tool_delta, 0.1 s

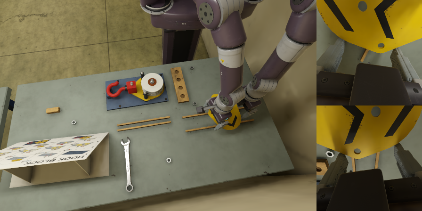R 239 743 262, -2 100 -1, 38 0 -92, 94. L 368 744 316, 2 100 1, -39 -1 92, 94. Base. Camera 816, 0 92 40, 100 0 0

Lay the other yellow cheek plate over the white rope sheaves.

R469478479500502487499 L550537478501503488500 B500500500
